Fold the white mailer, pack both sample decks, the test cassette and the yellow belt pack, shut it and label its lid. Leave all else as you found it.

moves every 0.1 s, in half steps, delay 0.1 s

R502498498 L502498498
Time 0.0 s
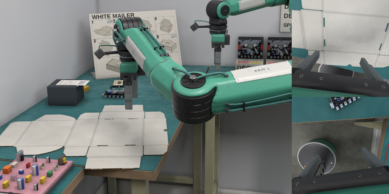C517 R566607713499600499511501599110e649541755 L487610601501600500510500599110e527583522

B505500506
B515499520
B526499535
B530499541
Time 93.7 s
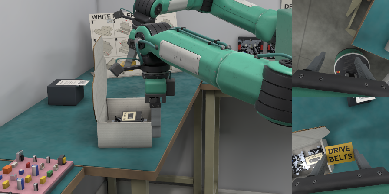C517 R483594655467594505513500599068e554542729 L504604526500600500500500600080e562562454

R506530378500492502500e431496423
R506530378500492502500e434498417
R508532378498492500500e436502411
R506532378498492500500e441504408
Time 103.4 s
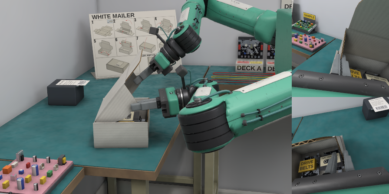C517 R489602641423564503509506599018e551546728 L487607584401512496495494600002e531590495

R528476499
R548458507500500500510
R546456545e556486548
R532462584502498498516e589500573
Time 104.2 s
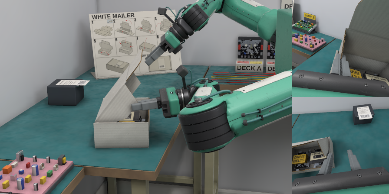C517 R498586660429570502495492600039e574543744 L488607584401512495494494600002e531590495

R480438494547446468500
R479440486545444468504
R480446474543440468500e464446454
R484456462539436468505e455450445
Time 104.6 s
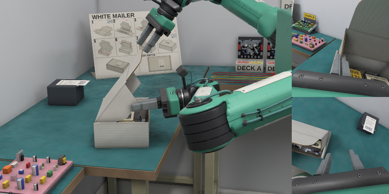C517 R494574658446584501452468582048e570532737 L488607584401512495495494600002e531590495

R485468450535436469500e448460439
R486478440531434469504e440470432 Le500492500
R486486434527432469500e437476427
R485488430523430468505
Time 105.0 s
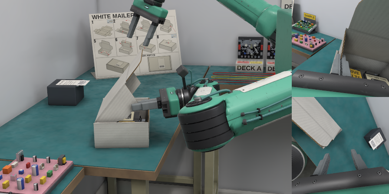C517 R490568645469595501411471535062e558525724 L488607584401512495495494600002e531589495

R483494428519434472500
R480500422514442475508
R473514411507466487500e440500414
R471526405e446502414
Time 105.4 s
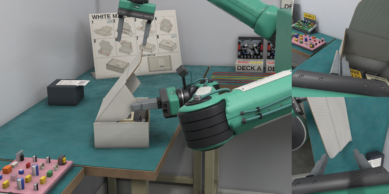C517 R486569630483599501401483502070e545524707 L488607584401512495495495600002e531589495

R502538436e470508455
R535544475500500502500e492512499
R544552500e502516522
R534562503499500506500e500522522
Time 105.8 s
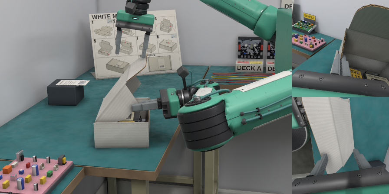C517 R489578622482598501402482501069e542526703 L488607584401511496495494600002e531589495

R514570501499500514500e498524518
R494570501500500524500
R470558503501500530500
R460546502501498528496
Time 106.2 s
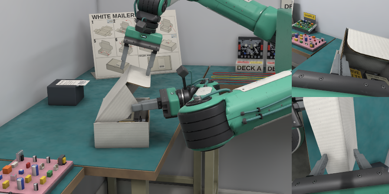C517 R488591622468595501405468502071e542530706 L488607584401513495495495600002e531589495

R484522502500500504500
R516500502498500478495
R532486501500500464500
R532482499500500464500e491500485
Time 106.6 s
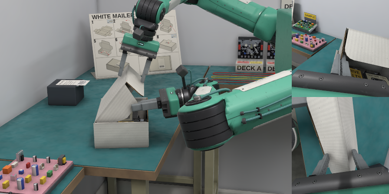C517 R488593622477597500403477501062e540532705 L488607584401513495494495600002e531589495

R522488498500502476500
hold
hold
L500498498
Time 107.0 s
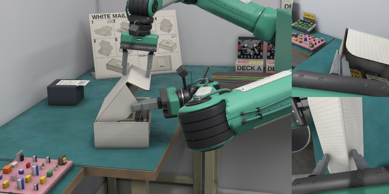C517 R490591622488599500401488502062e540531704 L488607584401512496495494600002e531589495

L500498498500498500516
hold
hold
hold
L508498501
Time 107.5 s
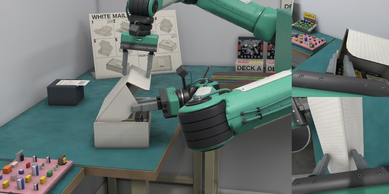C517 R491592622488599500401488502062e540531704 L488607584401512496495494600018e531589495

L534494501
L559490496500500500515
L545484454e518492458
R504500500 L511480413500500498514e541472406
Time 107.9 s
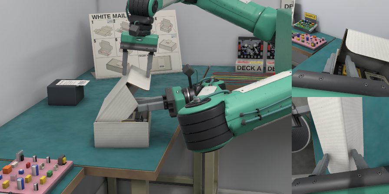C517 R491592622488599500401488502062e540531704 L495606583401513496495494600033e532590493

R504512498501502506500 L473484405504506484500e560456379
R506524499501502512500 L447490426507512465511
R510530501500502518500 L420498458511518445500
R514530501500500524500 L405506487515522433512e533442449
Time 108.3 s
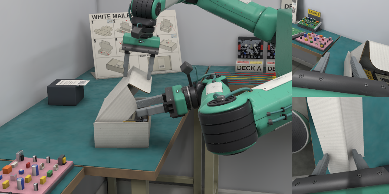C517 R492595621480598501402480503062e540532705 L485604566406535504500490600058e544580471

R516532502499500526500 L401510504517524425500e510444481
R516528502500500524500 L408512517518524423511e485452515
R510518501500500516500 L416518532515522425500e459466548
L427526547515520425512
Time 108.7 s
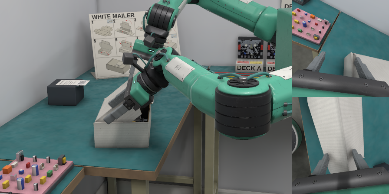C517 R494600621466594501406466503062e542532707 L468607567434572521507478597081e542570473

L440536562513520425500
L453540574511520427507
L465540587508516436500
L477538596507512450500
